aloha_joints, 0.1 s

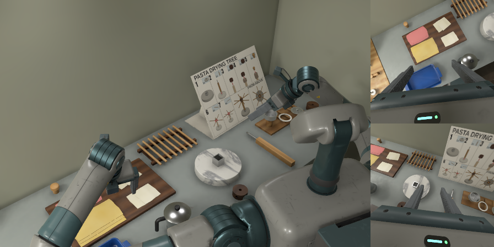R joints 61 38 -34 126 -113 99 34, 609 -154 253, 50 39 -77, 54 -84 -7, 56. L joints -15 84 49 140 -85 101 47, 390 453 260, 37 0 -93, 2 -100 0, 128. Torso joints 658. Base. Camera -448 525 1156, 74 -27 -61, -35 -94 -1
[-0.268, 1.459, 0.854, 2.451, -1.476, 1.770, 0.829, 1.00, 1.065, 0.669, -0.601, 2.195, -1.966, 1.721, 0.599, 0.44, 0.658, 0.000, 0.000, 0.000]

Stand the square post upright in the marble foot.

[-0.268, 1.458, 0.854, 2.452, -1.477, 1.770, 0.828, 1.00, 1.114, 0.712, -0.737, 2.073, -1.913, 1.755, 0.610, 0.44, 0.658, 0.000, 0.000, 0.000]
